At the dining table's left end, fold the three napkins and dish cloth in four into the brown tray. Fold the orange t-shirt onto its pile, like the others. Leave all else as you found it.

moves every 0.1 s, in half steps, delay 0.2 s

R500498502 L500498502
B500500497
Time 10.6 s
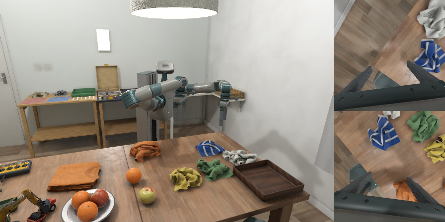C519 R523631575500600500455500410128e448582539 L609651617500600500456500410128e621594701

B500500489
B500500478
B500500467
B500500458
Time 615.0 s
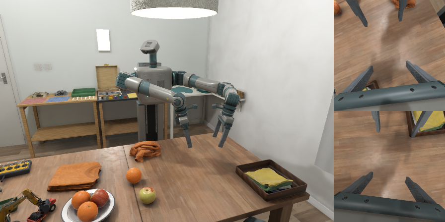C519 R534644525525597501503500400119e439555552 L576644527476597499497500600120e606581612

R496440504e504454500 L498438502e493450493
R498444502e504458500 L498444502e493452493
R498450502e506460499 L496450502e493456493
R498448502e506458499 L496448502e493452493
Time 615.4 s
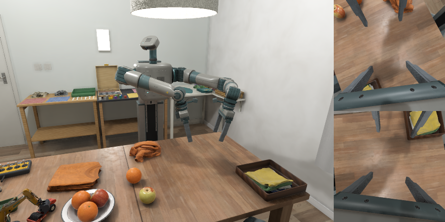C519 R533633525525597501503500400119e438546552 L576633527476597499497500600120e606571612

R498448502e504456498 L496446502e493450493
R496444502e504454500 L498444502e493448493
R496452502e506460501 L498450502e493454493
R496458502e506466501 L498458502e491460493
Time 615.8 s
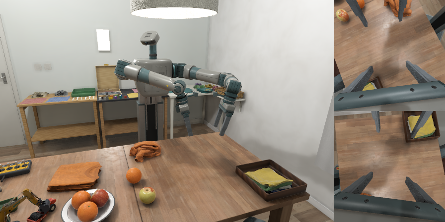C519 R534624525525597501503500400119e438537552 L576624527476597499497500600120e606562612

R498464502e506472499 L498464502e493466493
R500474502e506478499 L498474502e493474493
hold
hold
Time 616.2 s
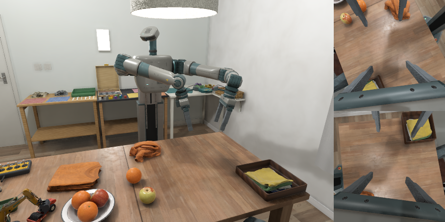C519 R533618525525597501503500400119e438530552 L576618526476597499497500600120e606555612

hold
hold
hold
R490496501500502500495 L493496505500498500494
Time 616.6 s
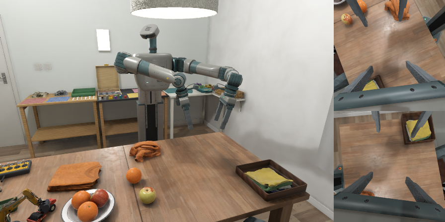C519 R534618525525597501503500400119e439529552 L577618526476597499497500600120e606555612

R458496497500508502500 L474500513500490498500
R422498493502516504494 L451502523500482496495
R398498491501522506500e426480492 L434504529503474494500
R388498489501524506494e424478493 L428502532503472494494
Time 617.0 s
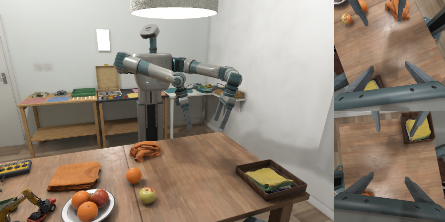C519 R530618525524597500500500400108e434528551 L575618528476597499494500600109e607555613

R388500489501524506500e426476498 L430504532503472494500
R392502490501524506495 L432506531503472494494
R396502492503524506500 L434508529503472494500
R396502494503524508494 L432508529503472494494
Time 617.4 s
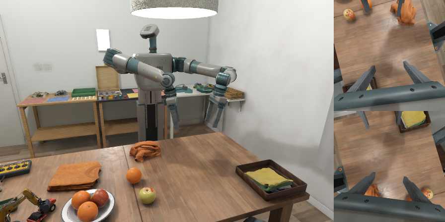C519 R509618522520598497484500401097e419523551 L561619533481598496475499597097e608556615

R396500494503524508500e437488505 L434508529503472494500
R396502494501524508494e439486507 L434508529503472494495
R398502495501524508500e439486509 L437508527503472494500
R402502497501524506494e438488511 L435508525503472494494
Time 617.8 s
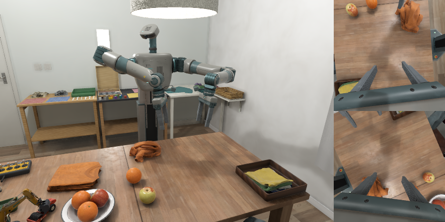C519 R493618521516599496471501404085e406520552 L551621538485599494460499592086e607557613

R404504497501524506500 L435510523503472494500
R404504497501524506497 L437510523503472494497
R405506499503530506500e434518511 L437510523503472494500e465500472
R407506502505536507497e432524510 L439510523504472496496
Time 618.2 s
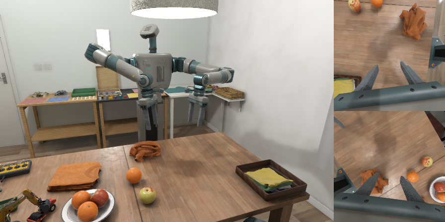C519 R476619520512599495457500410076e394518555 L540623542490599494445500583077e603557609

R409508502505540507500 L437510521504472496500
R411510502506542505496 L439512519504472496497
R411512502504542504500e440522515 L439514519504472496500
R413514504504542504497e436532517 L441514520504472498497
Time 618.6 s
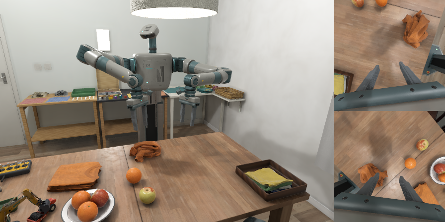C519 R459621520507600496439501421069e382521558 L529625545494600495431500573070e596557604

R415518506506542505500e442528518 L441514520504472498500
R417520507506542505497e448524518 L441516520504472496496
R419520507506542505500e448532518 L442516518504472496500
R419520507504542504496e445538520 L442516518504472496497
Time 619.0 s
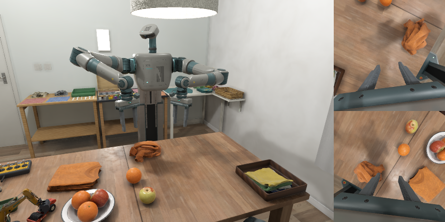C519 R444624521504600497420501440063e370525561 L519628548497600496420500560063e589559599

R420522509504542504500e451530521 L444516516504472496500
R426522510504540504500 L448516514504474496500
R449514508504528504500 L465510510502482498500
R477504505502514502500 L483504506
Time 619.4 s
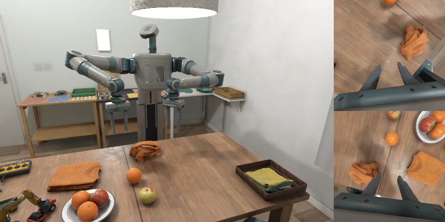C519 R430628522501600499407501462059e360530566 L508631551500600499411500545060e581562595

hold
R502498502
hold
hold
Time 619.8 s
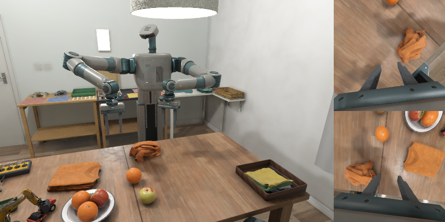C519 R425630522500600500404500471059e359530567 L505632552501600500408501539060e579562594

hold
R502498502
R506498503
L504498502
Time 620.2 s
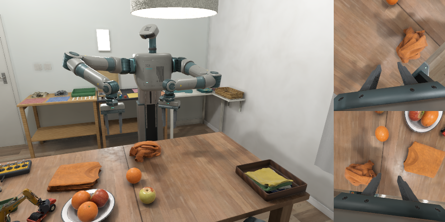C519 R425630522500600500404500471059e359530567 L505632552500600500408500540060e579562594

hold
hold
hold
L490504503500512500496
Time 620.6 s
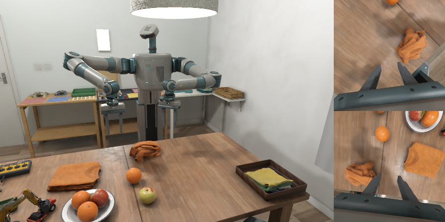C519 R425630522500600500404500471059e359530566 L505632552500600500408500540060e579562594

L478512502500526500492
L470518501500536500500
L468522500500540500496
L470526499500540500500
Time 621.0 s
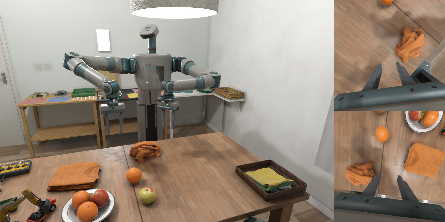C519 R425630522500600500404500471059e359530566 L502634552500600500414500551052e576563593

L468530500500540500496
L468532498500538502500
L466534498500538502496
L468536498500540502500
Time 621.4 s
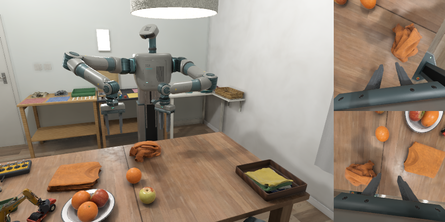C519 R425630522500600500404500471059e359530566 L496639551500600500429500570044e571566591

L466538498500540500497e463514490
L466542498498538500500
L464546496498536500497
L464552498498536500500
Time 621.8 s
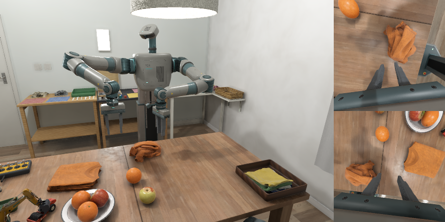C519 R425630522500600500404500471059e359530566 L490646550500600501447499585037e565569589

L466552496500536500500
L478536500500524500500
hold
L498504502498504502500
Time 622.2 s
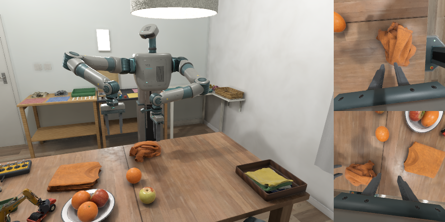C519 R425630522500600500404500471059e359530566 L484655550500600501466499594034e558573588

R502496504
hold
L502500502
L498516504
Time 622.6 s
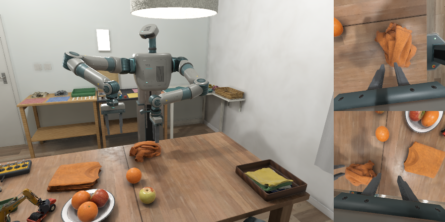C519 R425630522500600500404500471059e359530566 L483656549500600500468500595034e558574589

L495534508500500500497
L495544508
L497544506
L498540504
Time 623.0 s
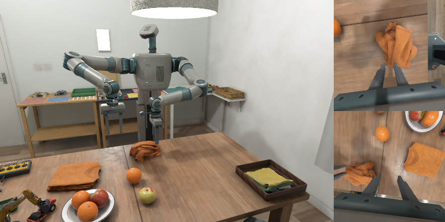C519 R425630522500600500404500471059e359530566 L483661550500600500468500595031e557577589

L500538504
L500534504
L500532504
L502524502
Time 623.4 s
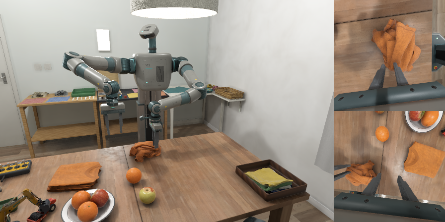C519 R425630522500600500404500471059e359530566 L482669550500600500468500595031e555581590

L502516502e492506499
L502508502
hold
hold
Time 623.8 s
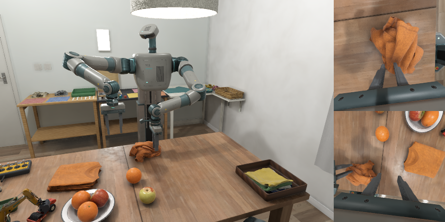C519 R425630522500600500404500471059e359530566 L482672550500600500468500595031e555583590

L500498502500500500491
hold
hold
L502498502
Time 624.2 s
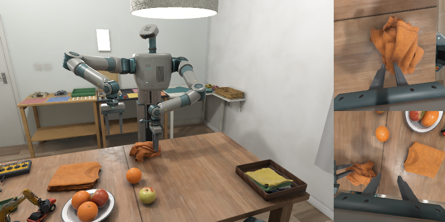C519 R425630522500600500404500471059e359530566 L482672550500600500468500595022e554583590

L502498502500500500491
hold
hold
hold
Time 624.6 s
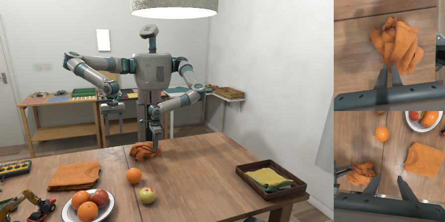C519 R425630522500600500404500471059e359530566 L482672550500600500468500595013e554583590

L502498502498500500493
L502498502498500500493
L502498502500500500495
hold
hold
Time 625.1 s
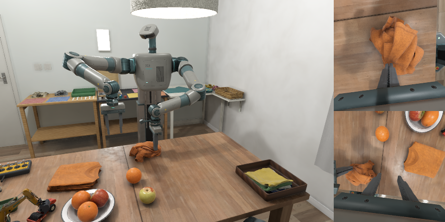C519 R425630522500600500404500471059e359530566 L482672550500600500468500595002e555583590

hold
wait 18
R502496502498494500500 L502488502
R502496504496488500500 L502476502
R502494504494484497500 L502466502
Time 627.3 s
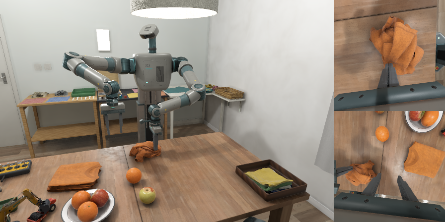C519 R425630522500600500404500471059e359530566 L482672550500600500468500595002e554583590

R502494504494482497500 L502462504
R502496504494480497500 L504460504
R502496504494480497503 L504456504
R503498506491476495500 L504452502
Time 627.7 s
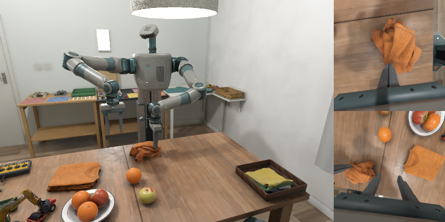C519 R425629523501600497408500461059e357531568 L482667550500600500468500595002e556580590

R506498505489470491500 L506446503
R507498507487466487500 L509442505
R507498507487464487500 L512438503e517464496
R509498509487464487500 L516434504e521458496
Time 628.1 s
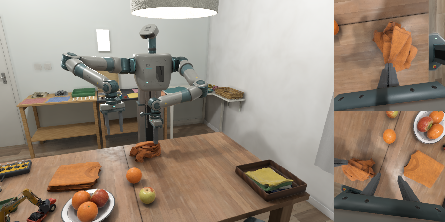C519 R426629523507599492417502445062e352532571 L483657551500600500468500595002e558575589

R509498509489464487503 L518430504
R511498511489464487500 L520428504500500500500
R511498511488464485500 L522426504
R513498512488464485500e471512523 L524424505
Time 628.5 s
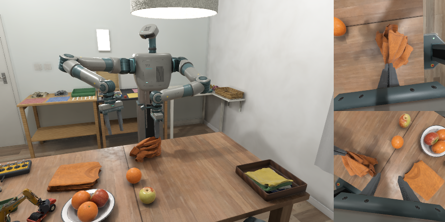C519 R427629524518598488431503428065e347535575 L486645551500600500468500595002e562568588

R513498512487464487503 L526422505
R513498512487464487500 L528422505
R515498510487464487500 L530424505
R517500510487464487500 L530426505
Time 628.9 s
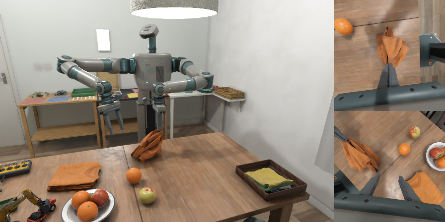C519 R429629526529595486449503414068e342537579 L490632551500600500468500595002e567560588

R517500510490466485503 L530426505
R519500512492468481500 L532430506e523456507
R521498512496470479500 L533430508e527454509
R525498513499472476500 L537432508
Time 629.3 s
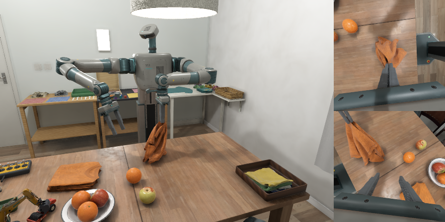C519 R432630527541590487469501405071e338541582 L495619551500600500468500595002e572552590

R529498513499472476503e498522502 L539432508
R533500514499472476500 L543432509
R536500516499472476500 L547432509
R538502518499472474500 L551434510
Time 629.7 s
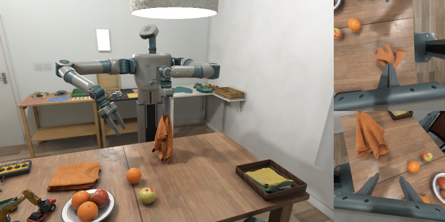C519 R436630528553584494484503401074e337545583 L501609552500600500468500595002e577545592

R540500519499472474503 L555434512
R540502519499472474500 L557434512
R544502521501472476500 L559434513
R546502523501472476500 L563434513
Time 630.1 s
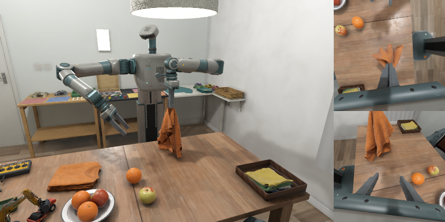C519 R442631531566575504501504400077e338551582 L510598554500600500468500595002e585539596

R548502522499472474500 L565434513
R546504521499474474500 L567436516e541464533
R544504521499474476503 L563438515
R530500518500482484500 L545456511
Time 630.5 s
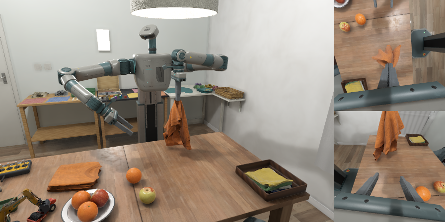C519 R450632534575564516519502402077e342558578 L521586555500600500468500595002e592533602

hold
R506498505
hold
hold
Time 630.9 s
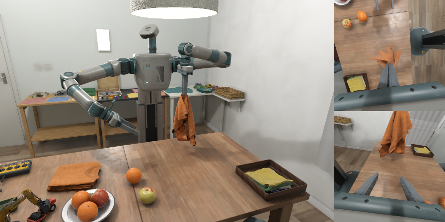C519 R455632537578557523529500404080e345562577 L528580556500600500468500595002e596530605

hold
hold
hold
hold
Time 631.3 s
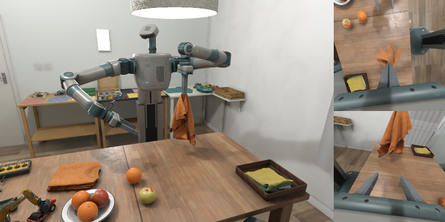C519 R455632537578557523529500404080e345562577 L527580556500600500468500595002e595530605

L504498504
hold
hold
hold
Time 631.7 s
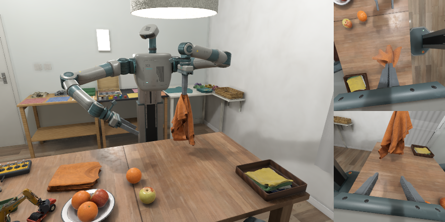C519 R455632537578557523529500404080e345562577 L528580556500600500468500595002e596530605

hold
hold
hold
hold
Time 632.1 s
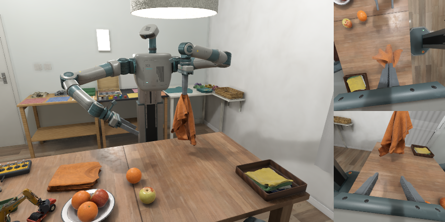C519 R455632537578557523529500404080e345562577 L528580556500600500468500595002e596530605

R502492502e505494494 L502494502e500498498
R502480502e505482494 L502482502e500486498
R502464502e504466496 L502466504e500468500
R502448504e504456496 L502448504e498456500
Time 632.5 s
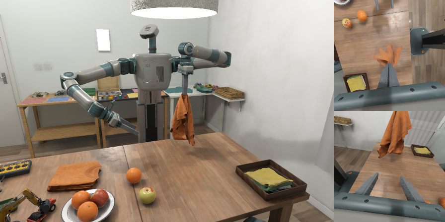C519 R455631536578557523529500404080e345561577 L528579556500600500468500595002e596529605

R500440504e502452498 L502440504e498450498
R500440504e502450498 L502440504e498450498
R502442502e504450496 L502442504e498448498
R502446502e507450495 L502446502e498450498
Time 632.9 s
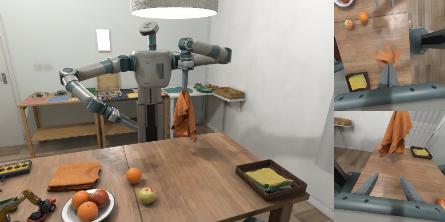C519 R455623537578557523529500404080e345552577 L528571556500600500468500595002e596520605

R502446502e505450494 L502446502e498450498
R502448502e504452496 L502448502e498454498
R502450502e504454496 L502450504e498454498
R502458504e507458495 L502458504e500458498
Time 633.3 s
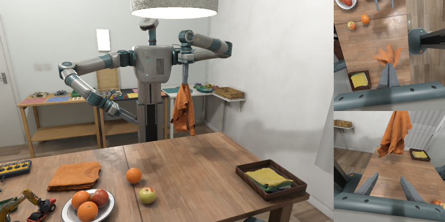C519 R455614536578557523529500404080e345543577 L528561556500600500468500595002e596511605

R502474504e509470495 L502474504e500470498
Re506488497
hold
hold
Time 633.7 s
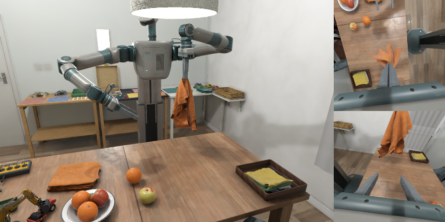C519 R455607537578557523529500404080e345537577 L528555557500600500468500595002e596505605

hold
hold
hold
hold
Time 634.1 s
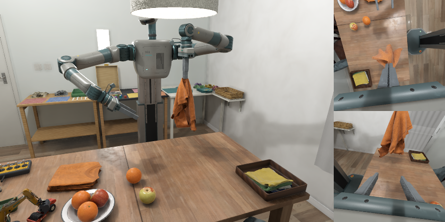C519 R455607536578557523529500404080e345537577 L528555556500600500468500595002e596505605

R502496502
hold
hold
hold
hold
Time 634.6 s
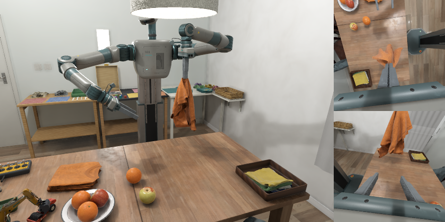C519 R455607536578557523529500404080e345537577 L528555556500600500468500595002e596505605

hold
hold
hold
hold
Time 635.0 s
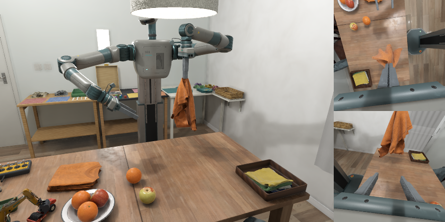C519 R455607536578557523529500404080e345537577 L528555556500600500468500595002e596505605

hold
hold
hold
hold
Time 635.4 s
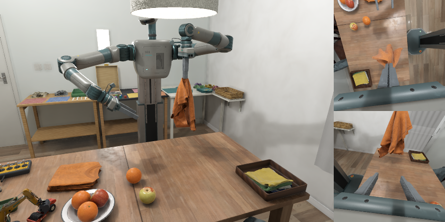C519 R455607536578557523529500404080e345537577 L528555556500600500468500595002e596505605

hold
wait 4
R500504502e505506494 L502502504e498508498
R500516502e505518494 L502516504e498522498
R502532502e505536494 L502532502e498538498
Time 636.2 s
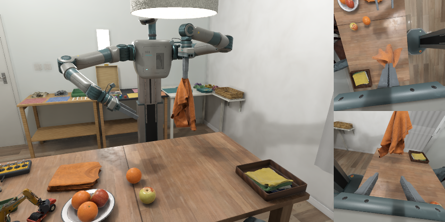C519 R455607536578557523529500404080e345537577 L528555556500600500468500595002e596505605

R502548502e506552497 L502550502e498552498
R502556502e506556497 L500556502e498556498
R502556502e506556497 L500556502e500558498
R502550504e506552497 L502550504e500554500
